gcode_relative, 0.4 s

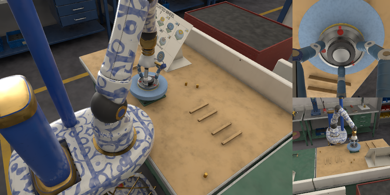R 359 247 108, 0 0 -100, -98 21 0, 69, tips 0 -44 147, 37 21 146, -36 21 147. Base. Camera -72 -432 759, 38 61 -70, 85 -53 0

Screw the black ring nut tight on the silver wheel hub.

G91 G1 X0.0 Y0.0 Z0.0 A0.0 B0.0 C0.0 S55.8
M100 (thumb) 0.0 10.2 -0.4
M100 (index) -6.9 -4.9 0.0
M100 (middle) 7.6 -4.5 0.1
